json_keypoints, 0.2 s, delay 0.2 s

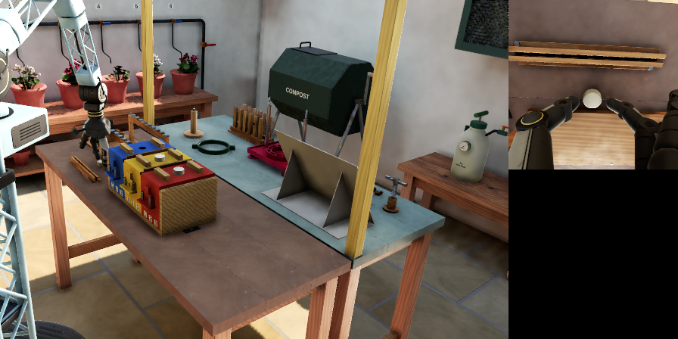R 703 46 39, 7 -2 -100, 61 79 2, 48, tips 0 -37 176, 30 125 157, 0 34 178, -30 124 157. Base. Camera -967 -970 832, 90 20 -40, 25 -97 7
{"arm": {"points": [694.7, 49.3, 158.6, 682.0, 19.4, 38.2, 723.4, 73.4, 39.7], "thumb": [0.0, -37.1, 176.2], "index": [30.3, 124.9, 156.7], "middle": [0.0, 34.2, 177.8], "ring": [-30.3, 124.5, 157.1]}, "base": [0.0, 0.0, 0.000]}

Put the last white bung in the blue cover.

{"arm": {"points": [694.8, 49.1, 150.1, 682.0, 19.1, 29.6, 723.7, 73.5, 31.2], "thumb": [0.0, -37.2, 175.9], "index": [30.3, 124.4, 156.4], "middle": [0.0, 34.4, 177.8], "ring": [-30.3, 123.7, 157.4]}}
